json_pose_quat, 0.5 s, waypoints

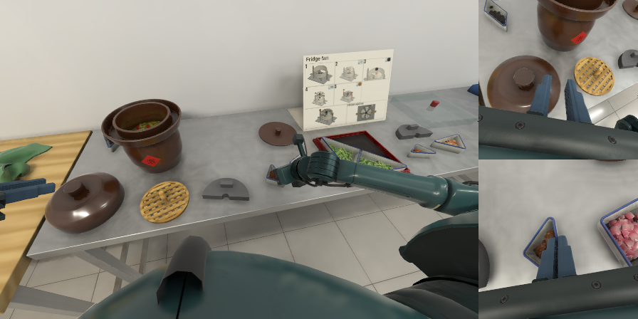R 466 -234 32, 61 14 -78, 22 -98 0, 2. L 421 339 189, 65 -45 -62, -57 -82 0, 21. Base. Camera 107 -17 509, 68 -15 -72, -22 -98 0
{"right": {"position": [0.466, -0.234, 0.032], "rotation": [0.038, -0.937, -0.105, -0.331], "gripper": 0.002}, "left": {"position": [0.421, 0.339, 0.189], "rotation": [0.129, 0.858, -0.271, 0.417], "gripper": 0.021}, "base": [0.000, 0.000, 0.000]}

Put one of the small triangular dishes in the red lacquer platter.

{"right": {"position": [0.464, -0.234, 0.087], "rotation": [0.037, -0.939, -0.110, -0.324], "gripper": 0.000}, "left": {"position": [0.422, 0.338, 0.189]}}
